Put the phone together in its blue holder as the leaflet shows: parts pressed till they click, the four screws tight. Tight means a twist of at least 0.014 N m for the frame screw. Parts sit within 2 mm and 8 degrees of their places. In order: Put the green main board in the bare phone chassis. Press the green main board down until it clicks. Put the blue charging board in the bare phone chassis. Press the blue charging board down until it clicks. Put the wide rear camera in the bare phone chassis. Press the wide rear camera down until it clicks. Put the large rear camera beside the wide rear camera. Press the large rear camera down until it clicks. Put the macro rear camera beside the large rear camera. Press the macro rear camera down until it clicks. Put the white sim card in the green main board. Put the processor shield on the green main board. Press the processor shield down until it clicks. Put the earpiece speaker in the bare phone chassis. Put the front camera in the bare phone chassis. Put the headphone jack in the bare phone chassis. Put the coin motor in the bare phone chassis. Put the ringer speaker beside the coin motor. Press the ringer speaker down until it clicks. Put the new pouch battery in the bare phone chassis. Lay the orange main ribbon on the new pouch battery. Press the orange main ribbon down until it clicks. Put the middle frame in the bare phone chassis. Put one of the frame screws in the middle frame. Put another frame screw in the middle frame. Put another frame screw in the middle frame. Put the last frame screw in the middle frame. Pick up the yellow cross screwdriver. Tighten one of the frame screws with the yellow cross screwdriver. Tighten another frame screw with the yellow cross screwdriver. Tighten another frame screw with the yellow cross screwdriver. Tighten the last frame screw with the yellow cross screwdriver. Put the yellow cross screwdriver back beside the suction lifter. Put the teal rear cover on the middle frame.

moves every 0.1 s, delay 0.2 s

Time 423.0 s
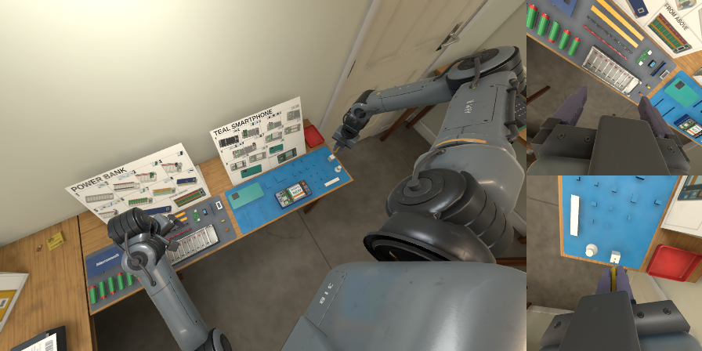C567 R587697369500600500417500556012e612567332 L421672267500600500561500579094e470643196 E448566

R478498475500461500500
R478500474500459500500
R478502474500458500500
R478502474500458500500
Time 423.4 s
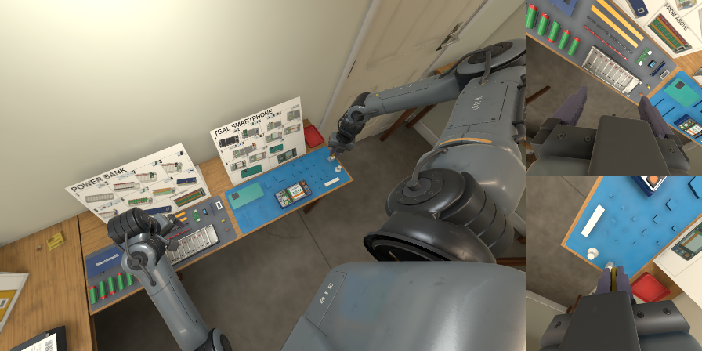C567 R578696358500600500400500499013e613565332 L421672267500600500561500579094e470643196 E448566

R477502474500458500500
R477503474499459500500
R477503474499459500500
R477502474500458501500
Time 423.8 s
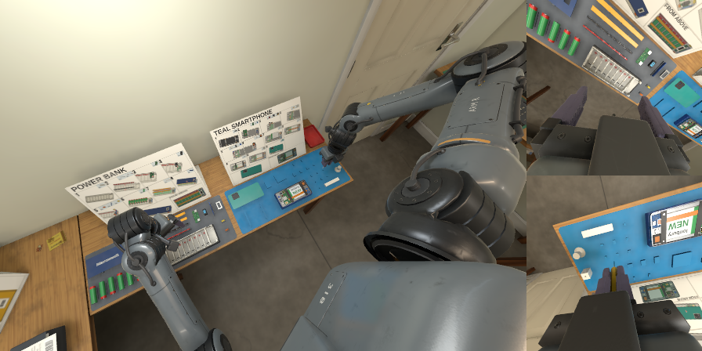C566 R569697348500600500416500446013e612568332 L421672267500600500561500579094e470643196 E448566

R478502474500458501500
R478502474500458500500
R477502474500458500500
R477503474500459500500
